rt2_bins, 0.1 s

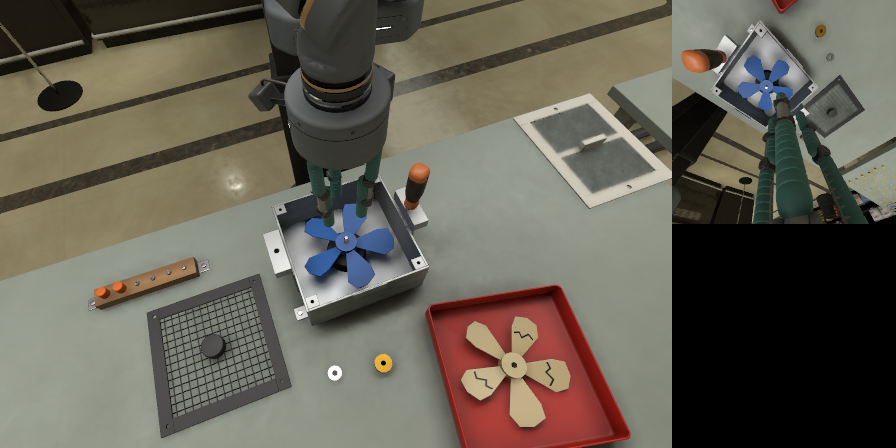R 524 -29 248, 0 -1 -100, 99 15 0, 38. Base. Camera 807 -64 687, -50 4 -86, 15 99 -4

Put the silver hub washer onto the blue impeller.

0 146 123 120 128 128 124 177 128 128 128
